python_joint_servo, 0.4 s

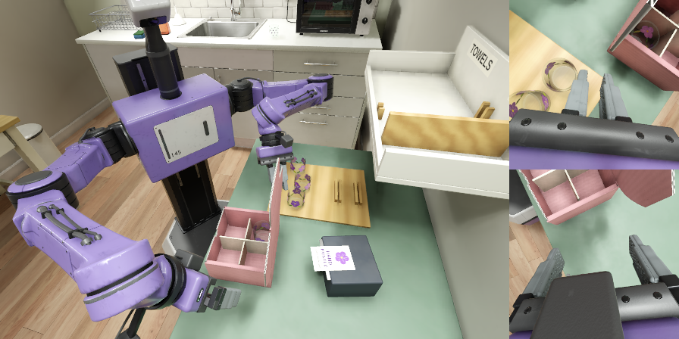R joints 110 30 82 52 -12 -119 -53, 615 -178 949, -9 42 -90, 87 47 14, 94. L joints 92 61 103 137 45 94 28, 446 125 874, 52 -22 -82, -37 -93 2, 20. Torso joints 558. Base. Camera 838 -204 1418, -62 39 -68, 58 82 -6
right.servo_j([1.920, 0.521, 1.429, 0.916, -0.216, -2.068, -0.932])
right.gripper.move(0.094)
left.servo_j([1.609, 1.064, 1.793, 2.394, 0.789, 1.642, 0.493])
left.gripper.move(0.020)
torso.move(0.558)
base.move(0.000, 0.000, 0.000)

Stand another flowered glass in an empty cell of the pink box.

left.servo_j([1.487, 1.371, 1.867, 2.327, 1.215, 1.222, -0.072])
